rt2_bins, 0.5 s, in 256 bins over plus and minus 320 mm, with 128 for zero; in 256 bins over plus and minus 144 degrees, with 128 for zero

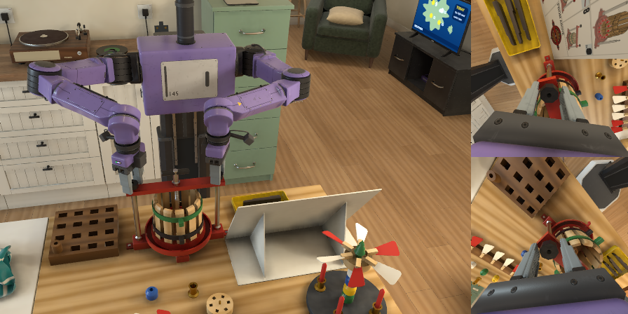R 522 -231 244, 0 0 -100, -81 59 0, 43. L 526 18 243, 0 0 -100, 90 -44 0, 42. Base. Camera 1557 -207 1019, -80 22 -56, 24 97 3

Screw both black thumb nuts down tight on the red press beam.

0 128 128 128 128 128 182 140 128 128 128 128 128 182 140 128 128 128
